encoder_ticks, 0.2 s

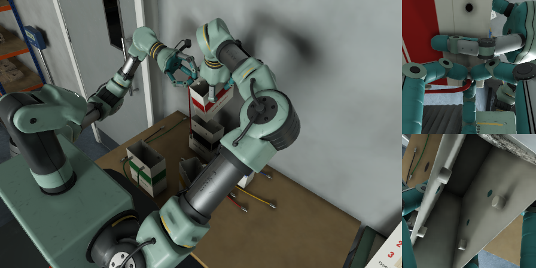R joints 131 16 -103 84 -94 87 -43, 558 0 1339, 42 20 -89, -4 -97 -24, 63, tips 0 -50 147, 27 20 144, -27 22 145. L joints 72 26 -21 93 -102 99 -48, 515 55 1365, 3 -96 -27, 9 -26 96, 6, tips 0 11 132, 10 -5 132, -10 -5 132. Torso joints 452. Base. Camera -44 -408 1801, 59 44 -68, 64 -76 6
3544,2227,877,3000,977,3038,1558,63,0,-50,147,27,20,144,-27,22,145,2867,2344,1804,3112,885,3178,1497,6,0,11,132,10,-5,132,-10,-5,132,452,0,0,2048

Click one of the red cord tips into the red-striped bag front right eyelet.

3543,2230,877,3001,977,3037,1556,49,0,-37,145,28,12,144,-26,19,145,2868,2346,1804,3111,886,3179,1497,0,0,8,129,3,-2,128,-4,-2,128,452,0,0,2048
